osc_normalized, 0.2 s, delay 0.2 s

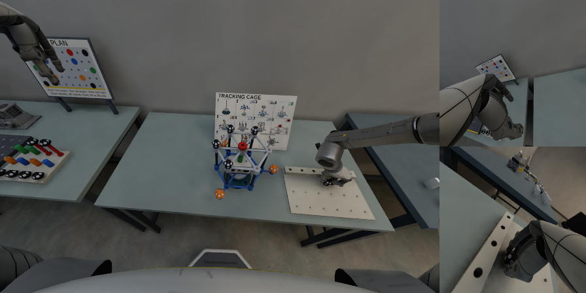R 494 -508 814, 0 0 -100, -11 -99 0, 25, tips 15 27 134, 25 67 135, 6 71 135, -11 43 70. L 503 417 1312, 0 0 -100, -87 -49 0, 35, tips 13 -16 134, 16 -87 136, 7 -47 80, -11 -43 71. Base. Camera 132 3 1485, 64 2 -77, 3 -100 0

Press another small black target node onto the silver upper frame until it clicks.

[-0.001, 0.028, 0.104, 0.000, 0.000, 0.000, 0.81, -0.001, 0.010, -0.003, -0.003, -0.017, -0.007, 0.000, -0.009, -0.003, 0.000, 0.000, -0.018, 0.000, 0.000, 0.000, 0.000, 0.000, 0.000, 0.33, 0.000, 0.000, 0.000, 0.000, 0.000, 0.000, 0.000, 0.000, 0.000, 0.000, 0.000, 0.000, 0.000, 0.000, 0.000]
